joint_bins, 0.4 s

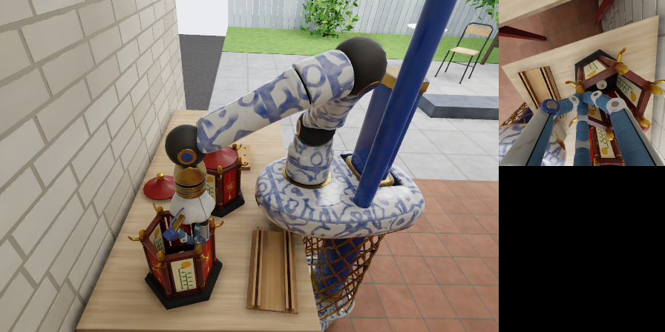R joints -84 41 -67 107 42 62 56, 417 254 241, 1 0 -100, 57 -82 1, 0, tips 0 -5 147, 8 5 147, -7 5 148. Torso joints 591. Base. Camera 387 682 765, -16 -79 -60, -99 16 4

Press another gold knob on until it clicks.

126 127 127 131 128 126 128 0 128 127 128 128 128 128 128 128 128 128 128 128 128
